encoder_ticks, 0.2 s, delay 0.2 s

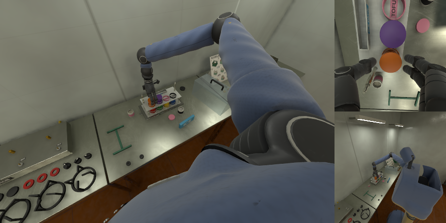R joints 93 41 -113 97 -69 -1 -33, 777 -274 175, 0 0 -100, -100 2 0, 69, tips 0 -47 177, 15 44 178, -15 45 178. Torso joints 929. Base. Head -30 52. Camera 123 -45 887, 53 -31 -79, -50 -86 0
3105,2513,763,3151,1264,2042,1670,69,0,-47,177,15,44,178,-15,45,178,929,0,0,2048,1703,2640

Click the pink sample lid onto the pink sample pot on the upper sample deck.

3124,2527,772,3172,1244,2051,1679,70,0,-47,177,15,45,178,-15,46,178,929,0,0,2048,1705,2639
